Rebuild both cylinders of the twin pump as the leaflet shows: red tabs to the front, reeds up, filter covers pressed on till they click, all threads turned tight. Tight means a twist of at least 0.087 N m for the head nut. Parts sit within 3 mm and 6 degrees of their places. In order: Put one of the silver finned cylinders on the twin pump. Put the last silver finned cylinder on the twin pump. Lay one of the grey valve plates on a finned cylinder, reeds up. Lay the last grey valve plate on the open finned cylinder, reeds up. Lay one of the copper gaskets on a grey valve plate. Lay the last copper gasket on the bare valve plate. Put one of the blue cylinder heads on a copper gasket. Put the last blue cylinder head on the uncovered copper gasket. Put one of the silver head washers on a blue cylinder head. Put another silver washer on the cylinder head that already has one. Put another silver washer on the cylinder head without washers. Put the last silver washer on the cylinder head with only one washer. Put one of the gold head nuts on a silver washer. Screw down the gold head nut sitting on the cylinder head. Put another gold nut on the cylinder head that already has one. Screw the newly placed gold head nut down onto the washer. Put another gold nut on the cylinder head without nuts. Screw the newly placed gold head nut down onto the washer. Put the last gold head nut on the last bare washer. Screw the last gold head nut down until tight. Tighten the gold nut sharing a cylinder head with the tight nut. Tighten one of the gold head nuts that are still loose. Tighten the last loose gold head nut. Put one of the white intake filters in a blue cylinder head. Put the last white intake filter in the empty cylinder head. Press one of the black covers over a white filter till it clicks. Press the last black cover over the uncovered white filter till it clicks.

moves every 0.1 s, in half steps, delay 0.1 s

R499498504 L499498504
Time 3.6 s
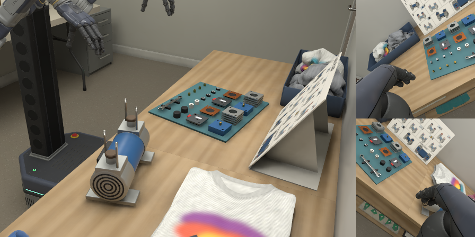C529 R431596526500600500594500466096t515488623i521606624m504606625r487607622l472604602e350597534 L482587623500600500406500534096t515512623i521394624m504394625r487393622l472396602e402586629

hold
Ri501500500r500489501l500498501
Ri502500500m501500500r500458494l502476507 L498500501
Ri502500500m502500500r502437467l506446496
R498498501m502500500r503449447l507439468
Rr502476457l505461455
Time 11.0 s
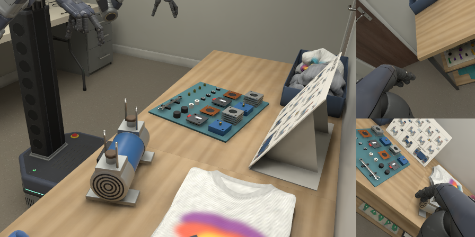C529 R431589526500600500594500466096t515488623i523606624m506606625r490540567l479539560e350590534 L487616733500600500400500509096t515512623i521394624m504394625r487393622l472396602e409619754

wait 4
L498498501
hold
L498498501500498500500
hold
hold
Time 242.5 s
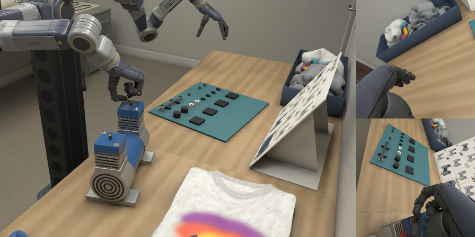C529 R470616473500600500581500559004t512533606i525559608m506544566r490541560l479540554e375572458 L543616645500600500401500516096t515512623i521394624m504394625r487393622l472396602e468620671

Rt496503500i502496500m500500502
Rt501505499i498494499l500500501
Rt505507499i495492498
Rt506506499i496493498m500500501r500499501
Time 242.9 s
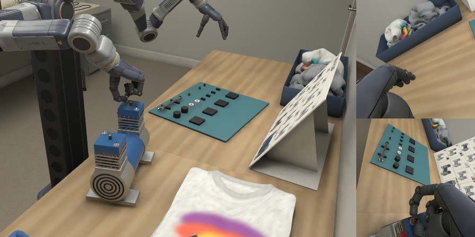C529 R470616473500600500581500559000t510537606i526553607m506544568r490541561l478540555e375572458 L543616645500600500401500516096t515512623i521394624m504394625r487393622l472396602e468620671

Ri497495498
Rt506505498
Ri497496497
Rt506505497i496496497l500500501
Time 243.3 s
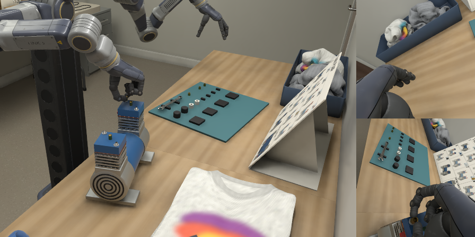C529 R470615473500600500581500559000t512536607i525553608m506544569r490540562l478540556e375572458 L543616645500600500401500516096t515512623i521394624m504394625r487393622l472396602e468620671

Rt506505497
Rt506505497i496495497
Rt506506497
Rm500500501
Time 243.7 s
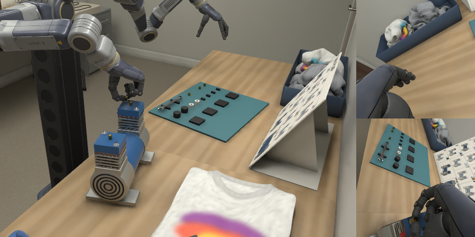C529 R470616473500600500581500559000t517534607i519555609m506544569r490540562l478540556e375572458 L543616645500600500401500516096t515512623i521394624m504394625r487393622l472396602e468620671

Rt502500499i499500499
Rt501499499i499503499
Rt501498499i499505500r500500501
Rt500498499i501504500
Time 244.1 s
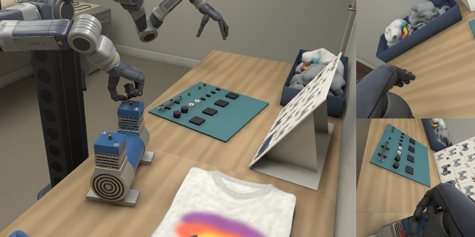C529 R470616473499600500581500559003t519533606i518558608m506544570r490540562l478540556e375572458 L543616645500600500401500516096t515512623i521394624m504394625r487393622l472396602e468620671

Rt495499500i504502500
Rt492501500i508498500
Rt490502500i508497500
Rt494503500i505496500
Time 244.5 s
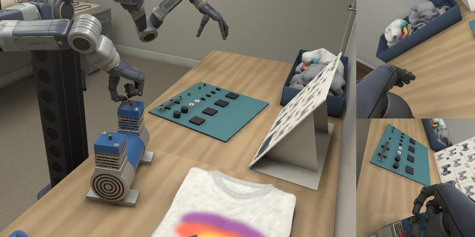C529 R470616473500600500581500559003t511533606i526558608m506544570r490540563l478540557e375572458 L543616645500600500401500516096t515512623i521394624m504394625r487393622l472396602e468620671

Rt499505500i500495499
Rt504507499i496493498
Rt505507498i495492497
Rt506505498i497495498
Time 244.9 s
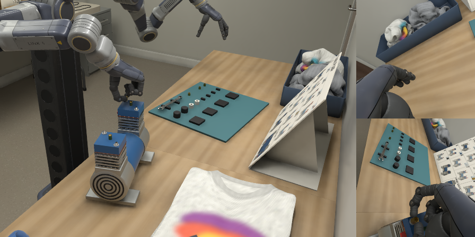C529 R470616473500600500581500559000t510537607i525553608m506544570r490540563l478540557e375572458 L543616645500600500401500516096t515512623i521394624m504394625r487393622l472396602e468620671

hold
Rt506504497i497495497
Rt506505497i496496497
Rt506505497
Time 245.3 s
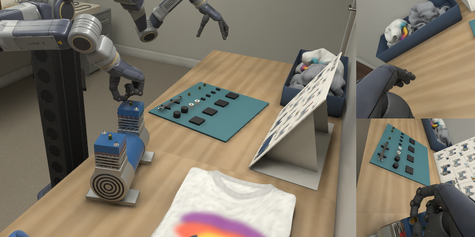C529 R470616473500600500581500559000t514535607i523554608m506544570r490540563l478540557e375572458 L543616645500600500401500516096t515512623i521394624m504394625r487393622l472396602e468620671

Rt506505497i497495497
Rt505506497i497495497
Rt505506497
hold
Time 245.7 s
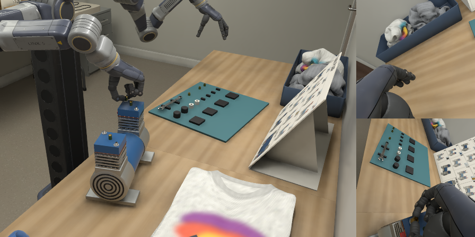C529 R470616473499600500581500559000t517534607i519555608m506544570r490540563l478540557e375572458 L543616645500600500401500516096t515512623i521394624m504394625r487393622l472396602e468620671

Rt502500499i500502499
Rt501498499i499505499
Rt500498499i500505500
Rt497499499i503503500
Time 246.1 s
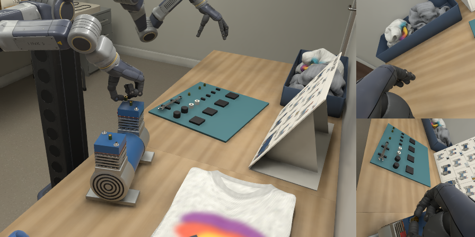C529 R470616473499600500581500559005t519532606i518560608m506544570r490540563l478540557e375572458 L543616645500600500401500516096t515512623i521394624m504394625r487393622l472396602e468620671

Rt493500500i507499500
Rt491501500i509497500
Rt492502500i506496500
Rt497504500i502495499
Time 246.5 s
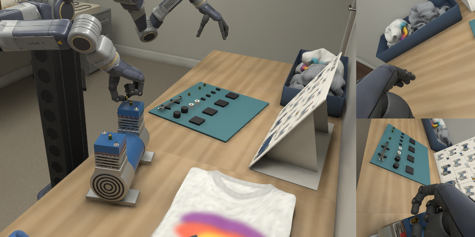C529 R470616473500600500581500559003t510533606i527557608m506544570r490540563l478540557e375572458 L543616645500600500401500516096t515512623i521394624m504394625r487393622l472396602e468620671

Rt502506499i497493498
Rt505508499i495492498
Rt505505499
hold
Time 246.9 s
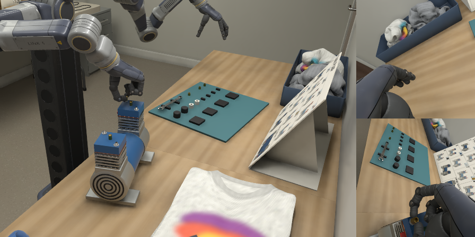C529 R470615473500600500581500559000t510536607i525553608m506544570r490540563l478540557e375572458 L543616645500600500401500516096t515512623i521394624m504394625r487393622l472396602e468620671

Rt506505498i497496497
Rt506505497
Rt506505497i496496497
Rt506505497
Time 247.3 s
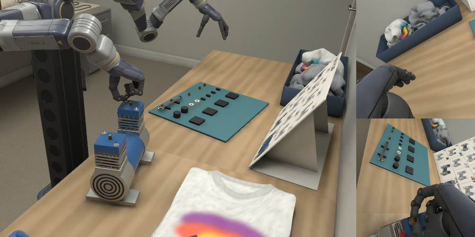C529 R470615473500600500581500559000t514535607i522554609m506544570r490540563l478540557e375572458 L543616645500600500401500516096t515512623i521394624m504394625r487393622l472396602e468620671

Rt506505497i497495497
Rt505506497i498495497
hold
Rt502500499i499501499
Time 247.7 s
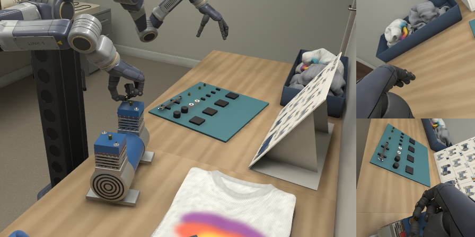C529 R470616473500600500581500559000t517534607i519555608m506544570r490540563l478540557e375572458 L543616645500600500401500516096t515512623i521394624m504394625r487393622l472396602e468620671

Rt502499499i500504499
Rt501498499i499505499
Rt499498500i501503500
Rt495499500i505501500
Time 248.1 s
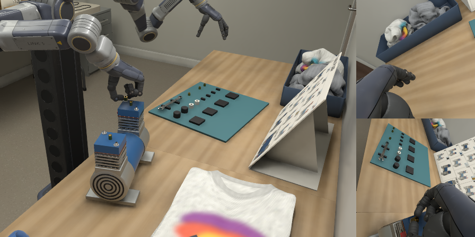C529 R470616473499600500581500559005t519532606i519560607m506544570r490540563l478540557e375572458 L543616645500600500401500516096t515512623i521394624m504394625r487393622l472396602e468620671

Rt491501500i508498500
Rt491502500i508497500
Rt495503500i504496500
Rt500505499i499494499
